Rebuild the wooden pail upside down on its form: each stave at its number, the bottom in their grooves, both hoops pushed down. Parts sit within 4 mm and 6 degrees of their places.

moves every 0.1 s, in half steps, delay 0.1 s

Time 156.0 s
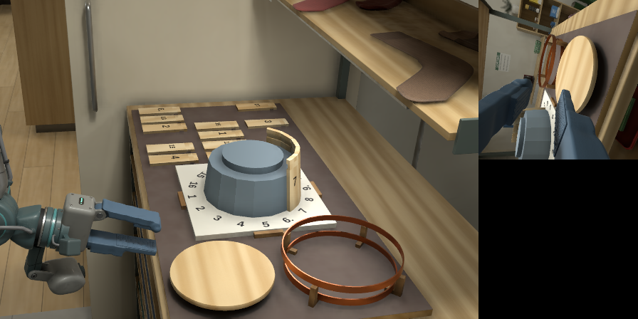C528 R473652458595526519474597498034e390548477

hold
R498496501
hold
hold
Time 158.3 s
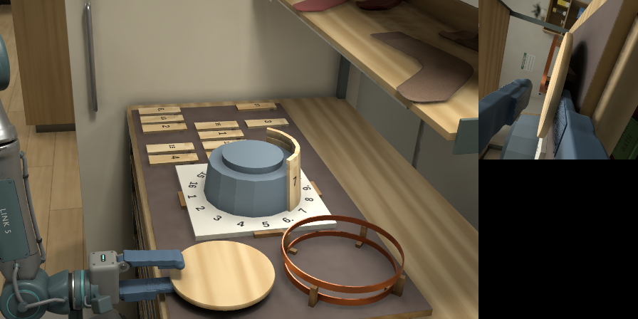C528 R485668458597502523498600500034e400578471

hold
hold
hold
hold
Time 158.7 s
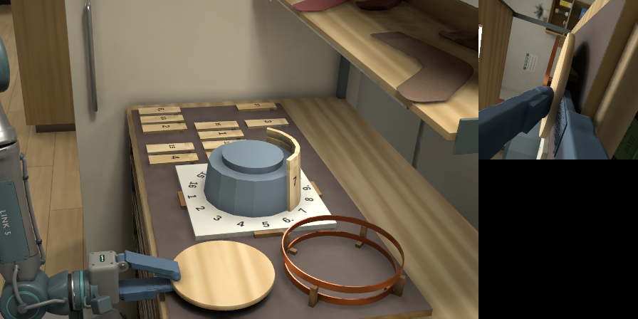C528 R485667458597500523500600500008e400578471

hold
R499488503
R499476507
R499456529502498499500
R501442554504494500500
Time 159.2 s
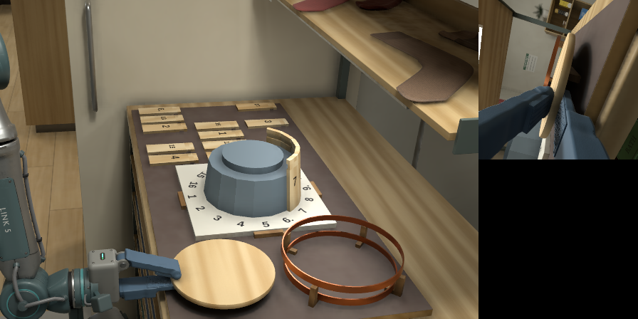C528 R485666459597501523499600500008e400576472

R503434579505492502500
R504434592506492504500
R502438599508494503500
R503440601510496502500
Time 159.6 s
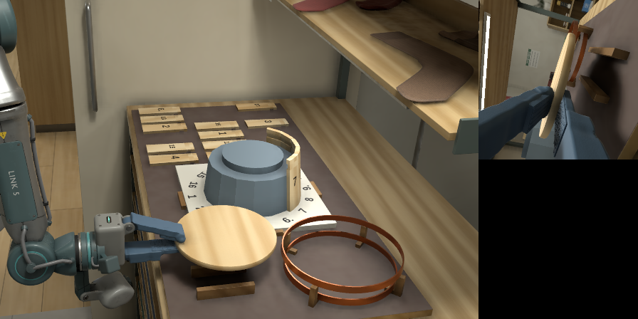C528 R486654472596502526497600503008e403563479

R502440599510502504500
R504440598509510505500
R506440597506518508500
R507446599501524508500
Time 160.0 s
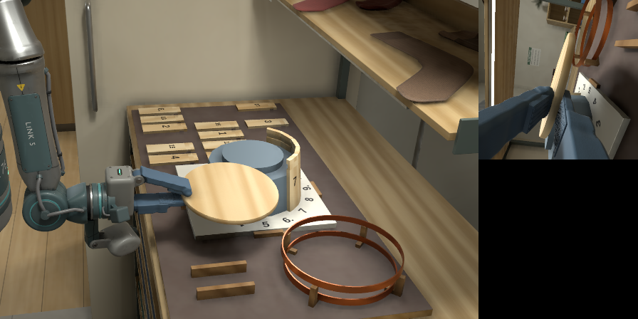C528 R488643492597504524493599510008e407548492

R508454601493518509500
R512464606484508509500
R517474608481492506500
R520486609484482502500
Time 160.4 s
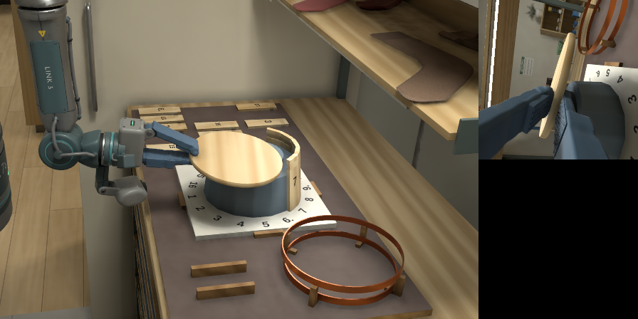C528 R490634512599512511487599508008e410533513

R516498589489480500500
R513504562494484500500
R505502533
hold
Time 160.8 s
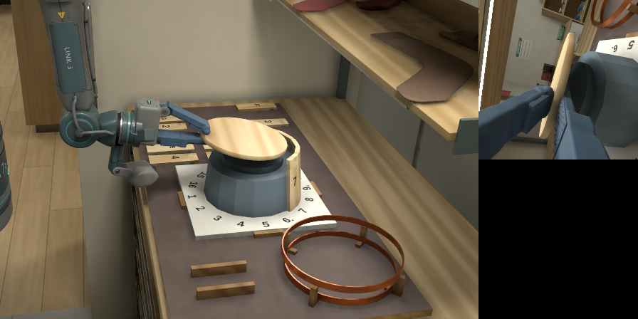C528 R494633530597515521485599497008e413530523

R497496503
hold
hold
R507512506499500498500
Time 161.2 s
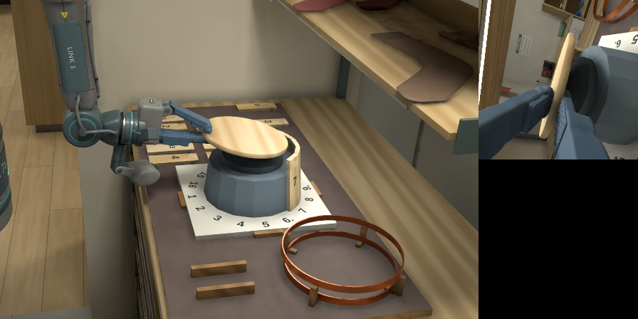C528 R494633532596515522485599497008e413531524

R514528512498500496500
R515532511
R511524506
R503512501
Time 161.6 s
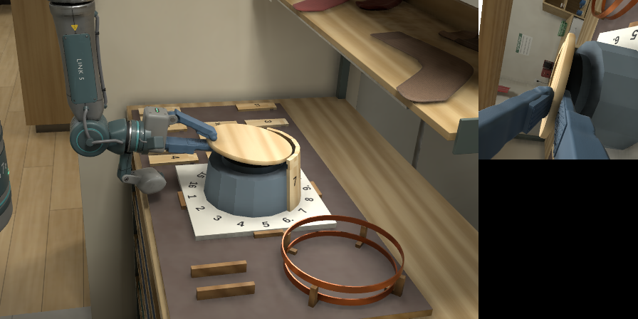C528 R497639533596514522486599496008e417536524

R498504501500500500519
R496500502
hold
hold
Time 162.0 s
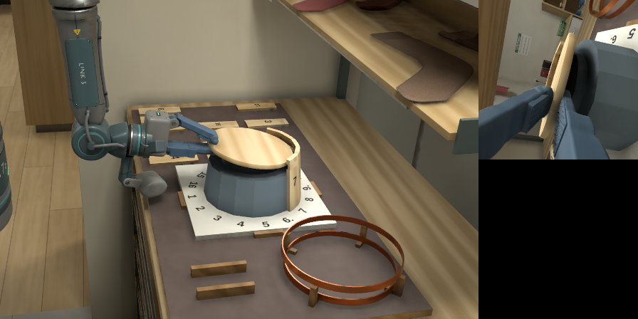C528 R498640533596514522486599496016e419537524

hold
hold
R499498503499500503500
R498504501496500512500
R496512502493500525500
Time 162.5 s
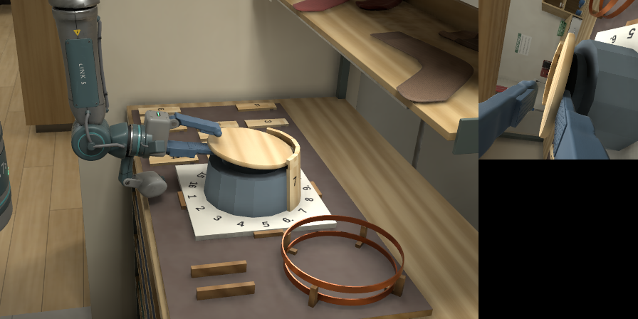C528 R498640533596515522486599496027e419537524

R492514501492500534500
R489512500491500536500
R485510500491500536500
R482508499491500534500
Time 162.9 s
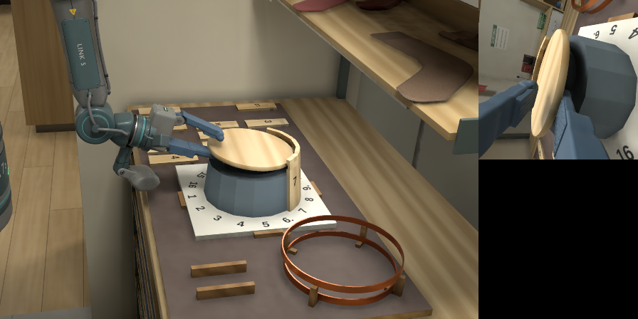C528 R497643533591535521466594492027e413529527

R483504496493500525500
R485502495497500514500
R486504497
R487504499
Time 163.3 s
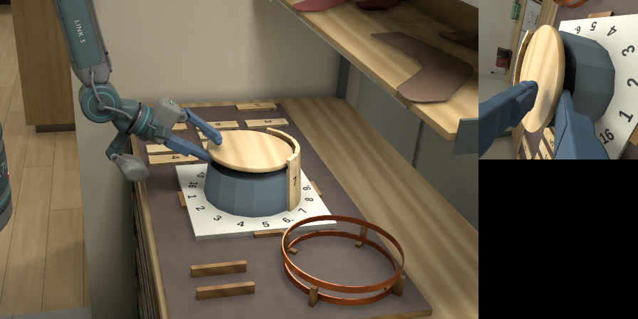C528 R494645532584551519450586488027e408523529

R487502501
R487498499
R485492500
R482490499
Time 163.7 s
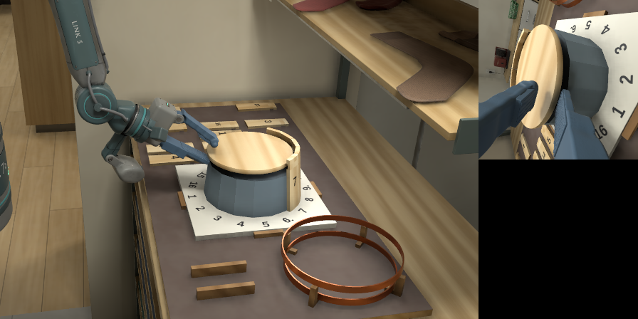C528 R492646532583552519450586488027e407523529

hold
hold
hold
R499498498500496500500
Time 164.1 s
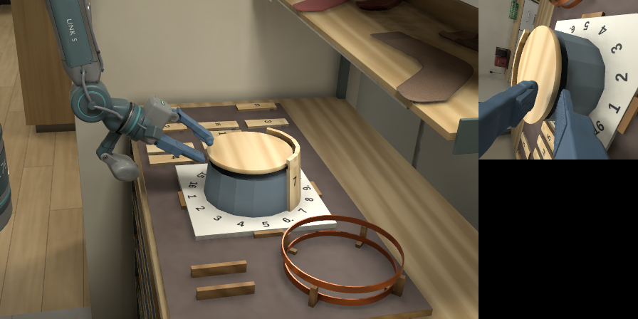C528 R490645531583552519450586488027e406522529

R500496494501490502500
R504492494
R506490500
R511492506
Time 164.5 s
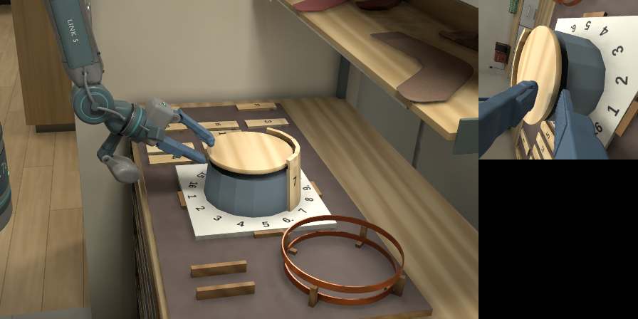C528 R491645530582552523450585486027e406522527

R514494507
R511496506
R502498504
R488498498
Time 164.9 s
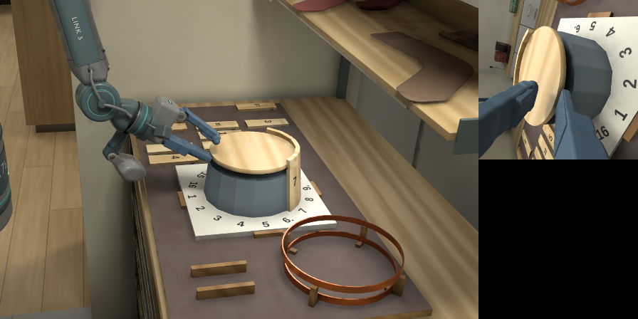C528 R493644531582552523449585486027e406522528

R479498496
R481496497
R491496499
hold
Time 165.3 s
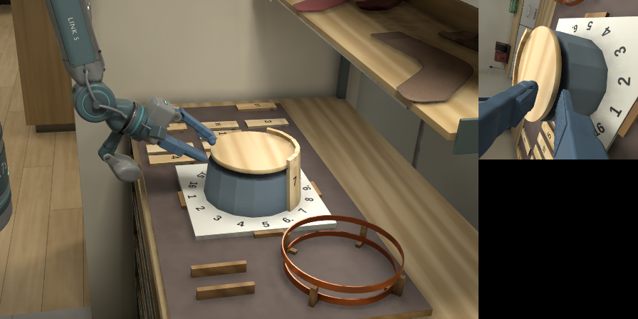C528 R491644530582552523449585486027e405521527

hold
R484490498
R474482500498498501521
R478476525490492502500
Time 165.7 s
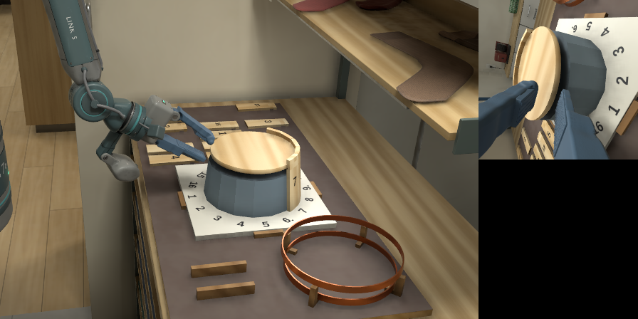C528 R489643530582553523449585486027e405521527

R495478554483484505500
R510482587477476507500
R518490601476472510500
R521496608475470508500
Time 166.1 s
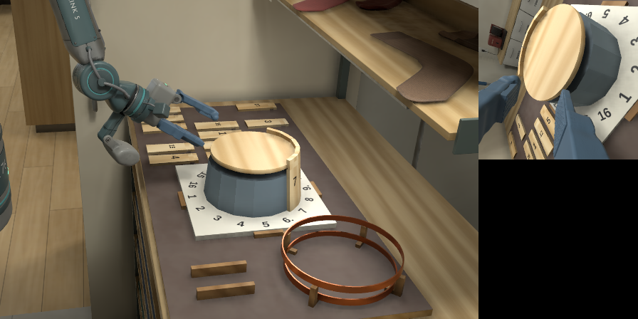C528 R489640542577559526449580470048e401516533

R522500610474470506500
R523502612476468504500
R523504612476468504500
R524508609475470502500
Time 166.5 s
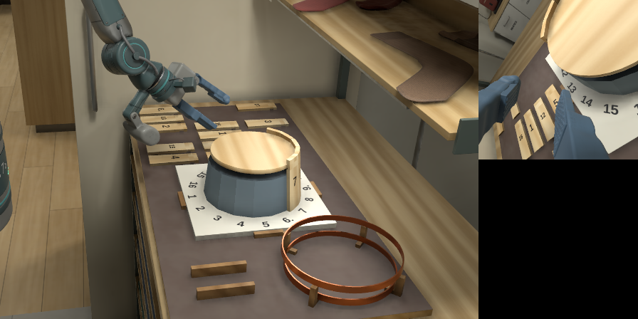C528 R495640564568567530454570446048e402515546

R524510609474470500500
R524512609474470500500
R526512608474472500500
R527514606473472498500
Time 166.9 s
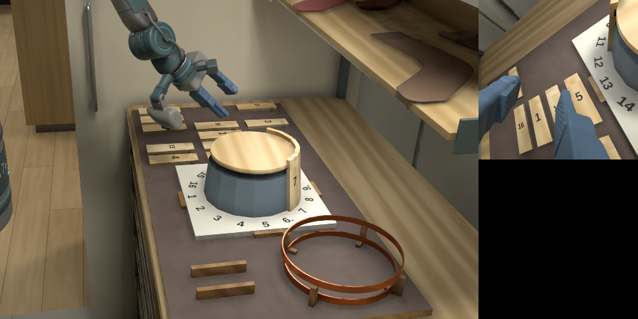C528 R500643586560574530467558425048e405518558

R527518606472472496500
R527518606472472495500
R527520606471474493500
R529520605471474493500
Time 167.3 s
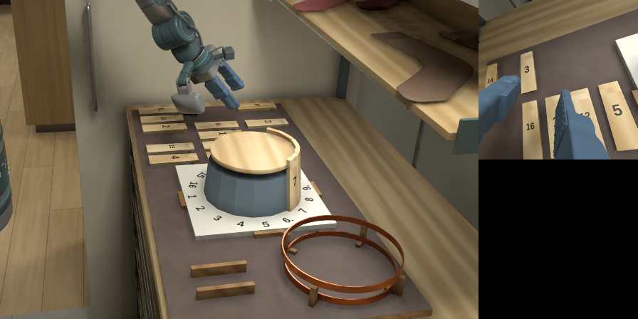C528 R506647608557578526484541410048e409523571

R531522604472474490500
R534522603471476488500
R535524600473478487500
R535526600472478486500
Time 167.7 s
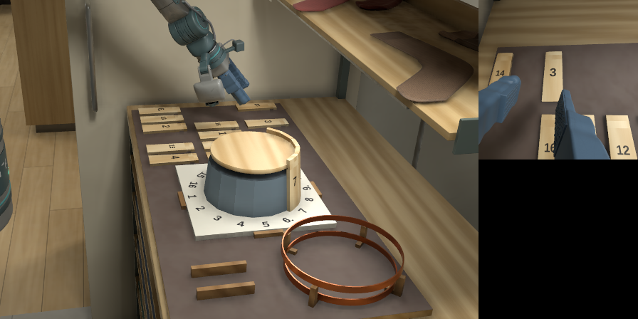C528 R513653630558579519502522402048e413533585

R537528599472478484500
R541530598471480482500
R542530591473482481500
R533528569478486483500
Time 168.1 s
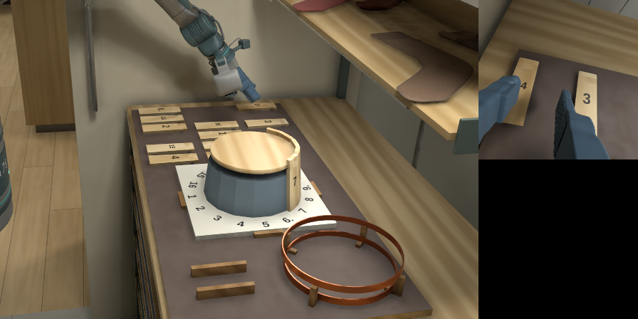C528 R521659650563577512518500402048e416548599

R522520543486492486500
R511508517492496492500
R504500505
hold
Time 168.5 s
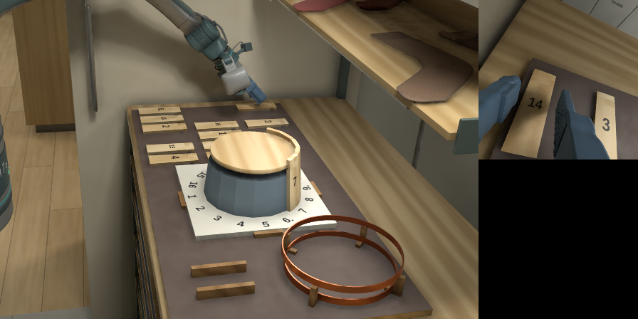C528 R525663658568573507523488403048e417561607

hold
hold
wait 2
R497498493
hold
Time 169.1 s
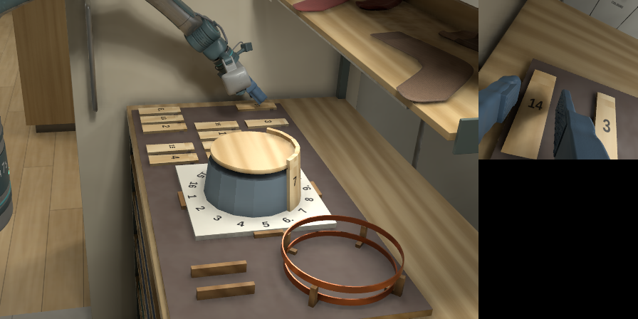C528 R525663659568573508523489403048e417561607

R497496493
hold
hold
hold
R496508502497502499500
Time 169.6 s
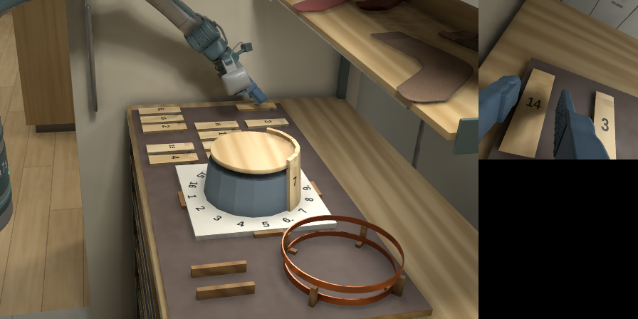C528 R525663658568573508523489403048e418561607

R496518506497502497500
R497526508497500497500
R498522501
R497516499
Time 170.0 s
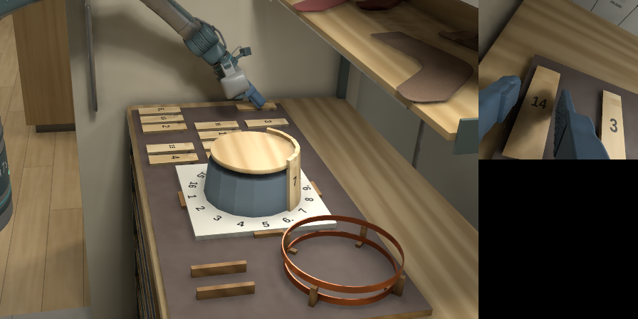C528 R525668659569572506522486403048e418564609

R497508499
hold
hold
R498502496497502499480
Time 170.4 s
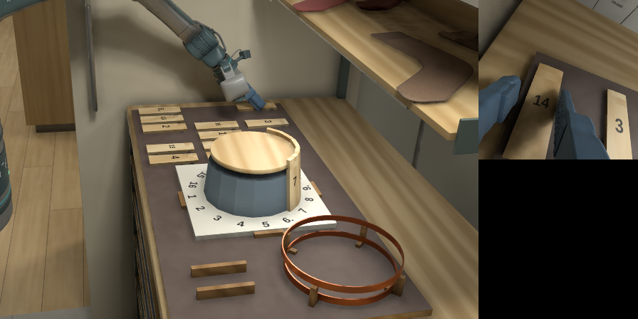C528 R525669660569572506522487403048e418566609

hold
hold
hold
R500500480498500501500
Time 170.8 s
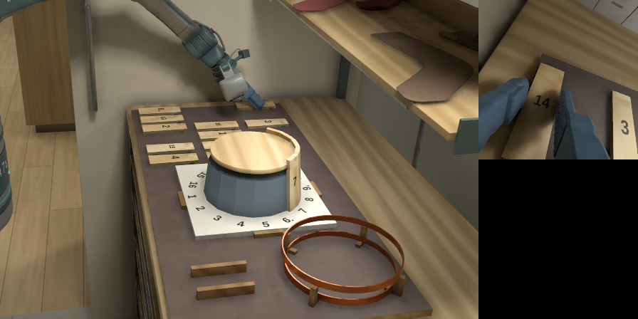C528 R525669662569572506522487403038e418567610

hold
hold
R500504494
hold
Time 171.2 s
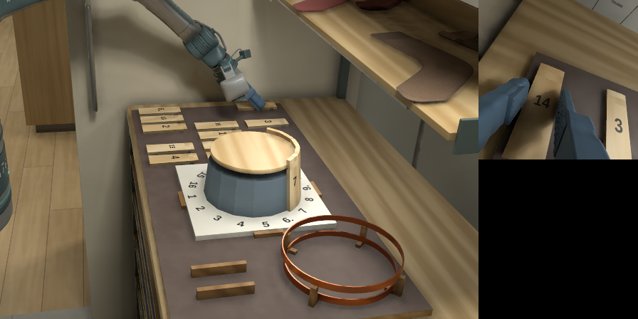C528 R525669660569572506522487403038e418566609

hold
R498494496
R494484492
R476474469499506503500
R454468441499512507500
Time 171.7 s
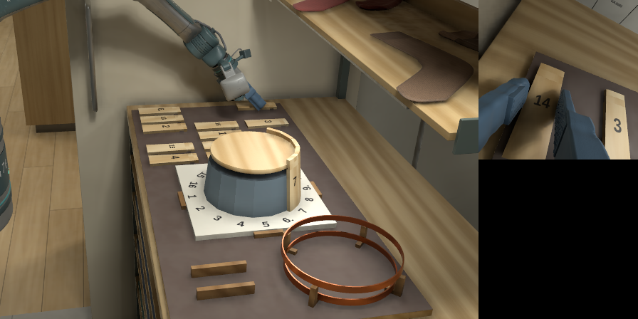C528 R525668659569572505522486403038e418565609

R439468417498516510500
R432476405494516511500
R431480399495516513500
R433484398495518513500
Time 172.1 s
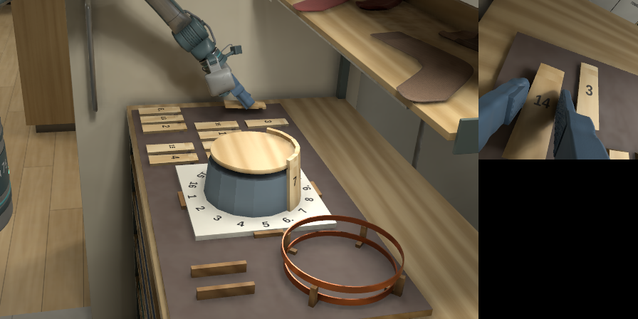C528 R515663646565576498514486402038e414551605

R436484394494518511500
R437486392493520509500
R439486391495520509500
R442488392495522509500
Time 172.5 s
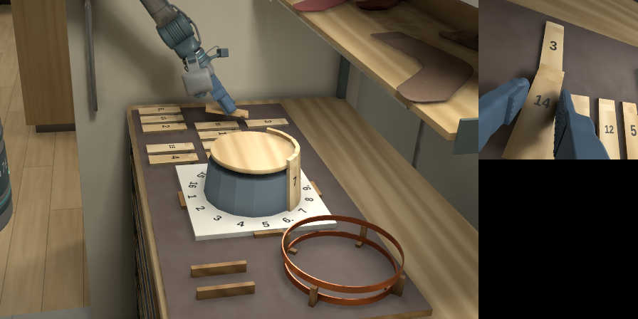C528 R502660626559580489504483402038e410538597

R445490389495524509500
R447492390494524507500
R450492386495524504500
R452492386495526504500
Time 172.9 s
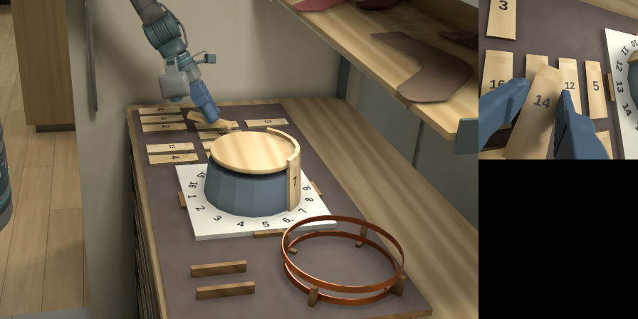C528 R491659604552582478490480403038e407529590

R456492384495528504500
R458494385495530504500
R463496385496530502500
R465496385496530500500
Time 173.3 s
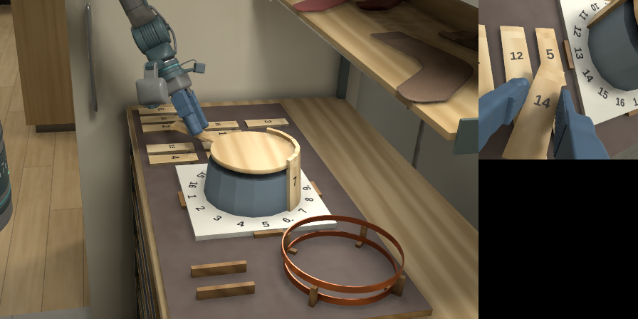C528 R483658582545583467473477406038e406524582

R467496384496532500500
R471498384496534500500
R475500383497534497500
R477500384496534495500
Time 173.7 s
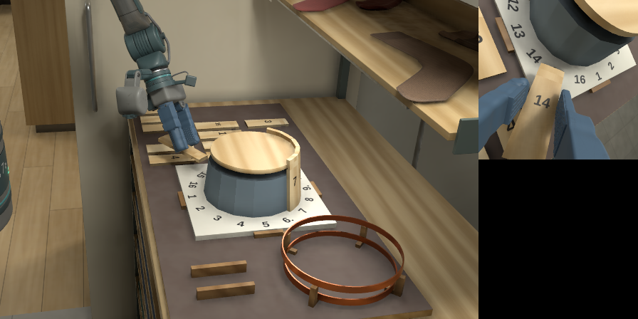C528 R476658559537582456453475415038e407522573

R479500383496534495500
R484502383496536495500
R490502383495536493500
R493504384494536492500
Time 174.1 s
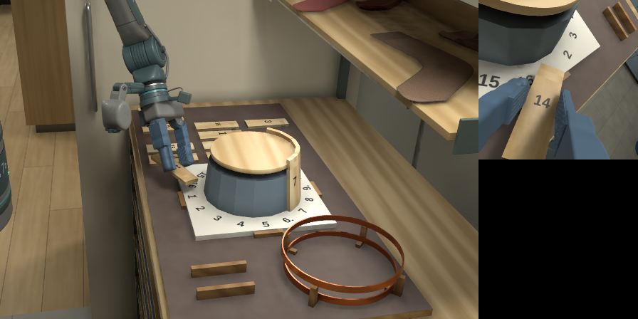C528 R473658535528580447434476429038e410523562

R495504385496534491500
R500504385495534489500
R506506385495534489500
R511508387495532487500
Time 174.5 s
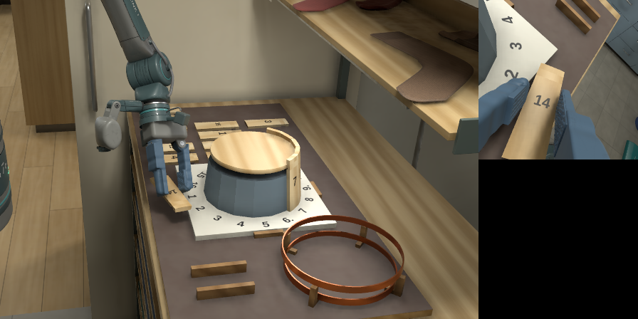C528 R472660511518577439417479448038e414526551

R515510390494530485500
R519512395494528485500
R517512417494522490500
R513510443495516493500
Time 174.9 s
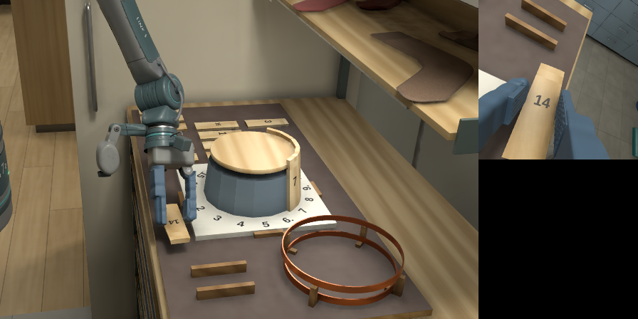C528 R475662488511574434406485469038e419533539

R508504473
R503500492498502496500
hold
hold
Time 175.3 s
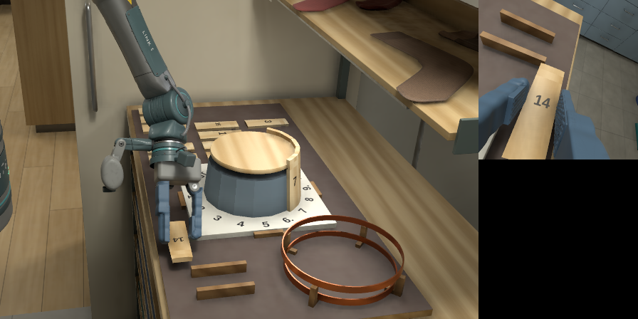C528 R477664480508572431404488476038e421537535

hold
hold
R497496503
R499496507
hold
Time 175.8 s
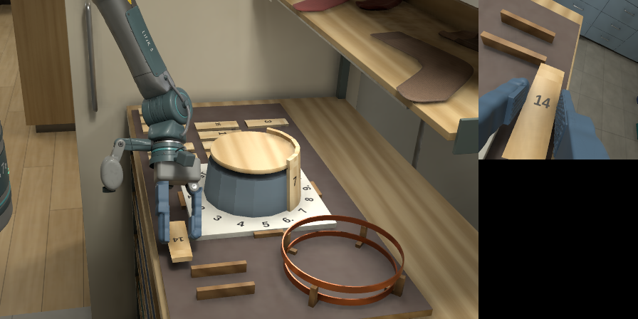C528 R477664480508572431404488476038e421537535

hold
hold
R496514502
R496528502
R499530503
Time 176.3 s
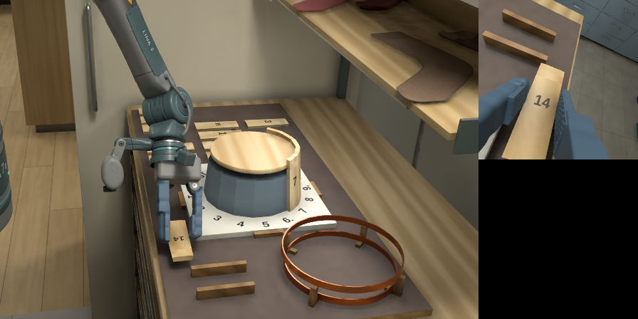C528 R477665481508572431404488476038e422537535

R501518502
hold
R496506502500500500511
hold
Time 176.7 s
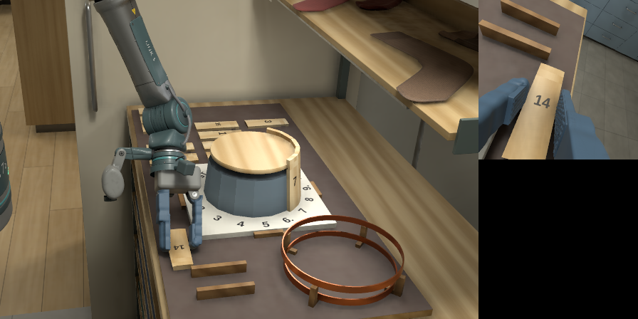C528 R477669481509572431404489476038e424540535

hold
hold
R501506502
hold
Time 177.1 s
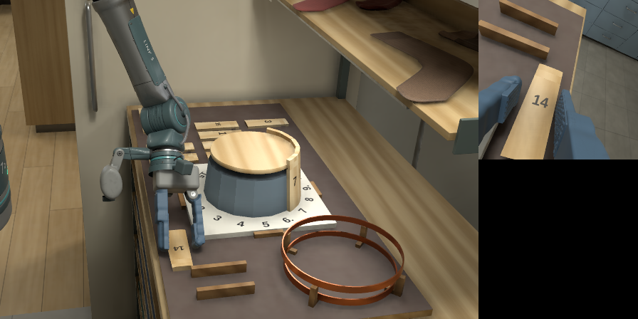C528 R476669481509572431403490476047e424540535

hold
R498504501
R496504500
hold
hold
